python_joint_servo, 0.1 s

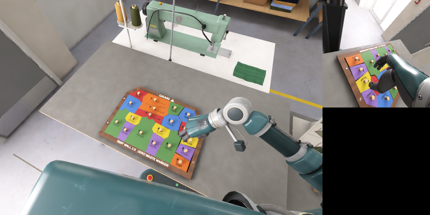R joints 28 54 -54 124 84 -70 -57, 306 -79 113, 0 0 -100, -34 94 0, 47, tips 15 16 124, 23 78 125, 6 77 125, -10 40 64, -21 39 58. Torso joints 811. Base. Head 13 62. Camera 114 10 693, 46 11 -88, 22 -97 0
arm.servo_j([0.495, 0.949, -0.950, 2.162, 1.459, -1.220, -0.994])
arm.gripper.move(0.047)
arm.move_thumb(0.015, 0.016, 0.124)
arm.move_index(0.023, 0.078, 0.125)
arm.move_middle(0.006, 0.077, 0.125)
arm.move_ring(-0.010, 0.040, 0.064)
arm.move_little(-0.021, 0.039, 0.058)
torso.move(0.811)
base.move(0.000, 0.000, 0.000)
head.move(0.224, 1.082)

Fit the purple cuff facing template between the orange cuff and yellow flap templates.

arm.servo_j([0.635, 0.914, -0.890, 2.076, 1.594, -1.345, -1.007])
arm.gripper.move(0.051)
arm.move_thumb(0.015, 0.014, 0.124)
arm.move_index(0.023, 0.081, 0.125)
arm.move_middle(0.006, 0.080, 0.125)
arm.move_ring(-0.010, 0.040, 0.066)
arm.move_little(-0.021, 0.039, 0.060)
